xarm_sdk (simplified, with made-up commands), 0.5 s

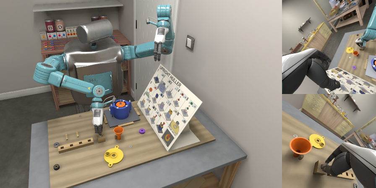R 580 -92 77, 0 0 -100, 91 -41 0, 3, tips 15 33 124, 16 57 126, 6 44 66. L 520 262 449, 0 1 -100, -86 50 0, 68, tips 15 -5 124, 23 -88 126, 7 -88 125. Base. Camera 1429 -210 881, -77 32 -55, 38 93 1
right.set_servo_cartesian([580.2, -92.3, 76.8, 179.9, 0.2, 65.8])
right.set_gripper_position(23)
right.move_thumb(14.8, 32.8, 124.4)
right.move_index(16.3, 56.6, 125.7)
right.move_middle(6.2, 44.2, 66.1)
left.set_servo_cartesian([520.4, 261.8, 449.1, 179.8, 0.2, -120.1])
left.set_gripper_position(601)
left.move_thumb(15.0, -5.1, 124.4)
left.move_index(23.5, -88.1, 125.7)
left.move_middle(6.6, -87.9, 125.5)
base.move(0.0, 0.0, 0.0)

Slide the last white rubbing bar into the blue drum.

right.set_servo_cartesian([575.7, -89.4, 120.4, 179.8, 0.1, 67.6])
right.set_gripper_position(0)
right.move_thumb(16.8, 43.8, 120.4)
right.move_index(17.9, 45.6, 121.8)
right.move_middle(6.2, 44.2, 62.7)
left.set_servo_cartesian([520.3, 261.9, 449.2, 179.8, 0.2, -120.1])
left.set_gripper_position(603)
left.move_thumb(15.0, -5.3, 124.4)
left.move_index(23.4, -87.9, 125.7)
left.move_middle(6.6, -87.2, 125.5)
base.move(0.0, -0.2, 0.0)
